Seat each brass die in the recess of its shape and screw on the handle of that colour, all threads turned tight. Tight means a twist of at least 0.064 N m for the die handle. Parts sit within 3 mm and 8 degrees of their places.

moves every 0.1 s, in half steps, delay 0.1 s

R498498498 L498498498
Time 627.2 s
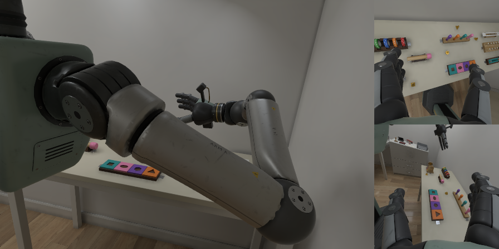C518 R488548424410516540532464588126t500425645i523574647m500574647r477574647e540558322 L369546492545577545586475456126t500576645i523426647m500426647r477426647e280487408

R498494498 L498494498
R500482498e500482502 L498482498e500484502
R500466498e500464500 L500466498e500466502
R498452498e500456502 L500452498e502456502
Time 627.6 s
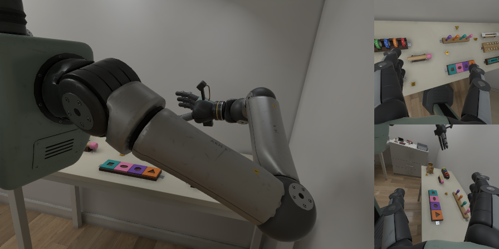C518 R488545424410516540532464588126t500425645i523574647m500574647r477574647e540557322 L369543492545577545586475457126t500576645i523426647m500426647r477426647e280486408

R498448496e502458504 L498448496e502456500
R500452498e500458502 L498452498e500458500
R498458498e500458502 L500456498e500460502
R498458498e500458500 L500458498e500458504
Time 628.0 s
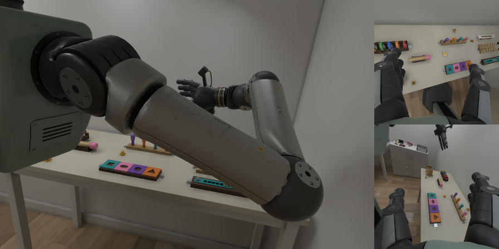C518 R488535424410516540532465588126t500425645i523574647m500574647r477574647e541547322 L369532492545577545586475457126t500576645i523426647m500426647r477426647e280476407

R498458498e500458500 L500460498e500460502
R500460498e500460500 L498460498e500460502
R500464498e500460500 L498464498e500460502
R498478498e498470498 L498478498e500470504
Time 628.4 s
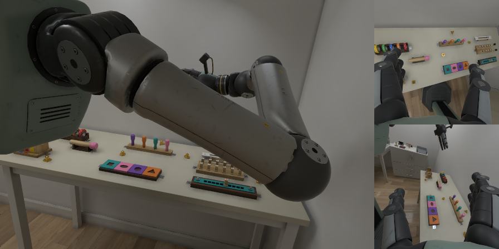C518 R488526424410516540532464588126t500425645i523574647m500574647r477574647e541538322 L369524492545577545586475457126t500576645i523426647m500426647r477426647e280467408

hold
hold
hold
hold
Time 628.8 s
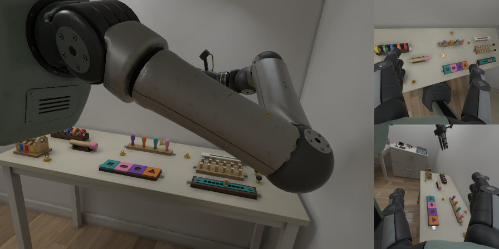C518 R488524424410516540532464588126t500425645i523574647m500574647r477574647e540534322 L369522492545577545586475456126t500576645i523426647m500426647r477426647e280463408

hold
B500500503
B502501514
B505503531
R498498500 B507505547
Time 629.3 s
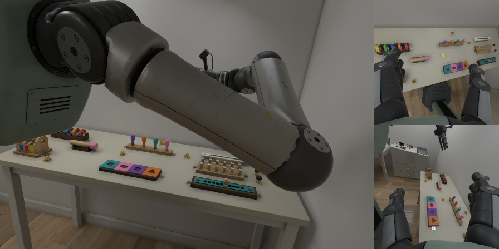C518 R487524426409516538531464588126t500425645i523574647m500574647r477574647e541535324 L367522491544577546587475458126t500576645i523426647m500426647r477426647e279463406

B509506558
B510506565
B510507569
B509507566
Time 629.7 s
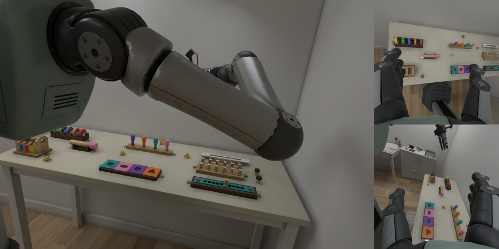C518 R473524443404516523516464592126t500425645i523574647m500574647r477574647e543534352 L344522488536577553593475473126t500576645i523426647m500426647r477426647e271463390

B508506560
B507504548
B505503533
B502501516
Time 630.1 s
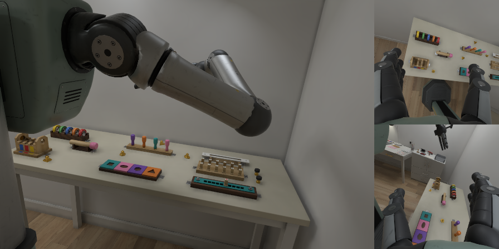C518 R455524459402517505499464593126t500425645i523574647m500574647r477574647e540534381 L319522480526577558596475490126t500576645i523426647m500426647r477426647e266463369

hold
hold
hold
hold
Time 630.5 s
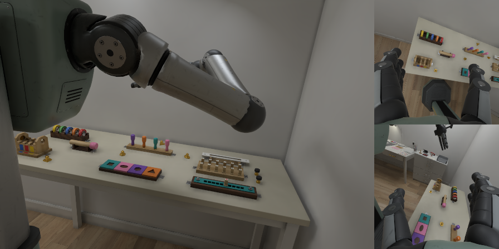C518 R452524461401516502496464593126t500425645i523574647m500574647r477574647e539534386 L316522478525577559596475493126t500576645i523426647m500426647r477426647e266463366

hold
Ri500501500r500501500
Ri500507497r500507497
Ri500516492r500516492
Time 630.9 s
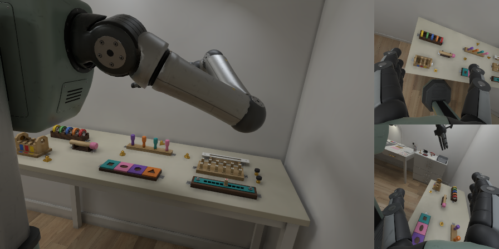C518 R452524461401516502496464593126t500425645i523574647m500574647r477574647e539534386 L316522478525577559596475493126t500576645i523426647m500426647r477426647e266463366

Ri500518490r500518490
Ri500520487r500520487
Ri500514490r500514490
Ri500510492r500510492
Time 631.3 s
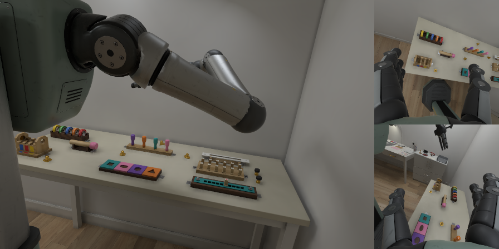C518 R452524461401516502496464593126t500425645i523592637m500574647r477592637e539534386 L316522478525577559597475493126t500576645i523426647m500426647r477426647e266463366

hold
hold
R488508497498504498500t500503500m500498500
R474522500496508496500t500506500m500494500
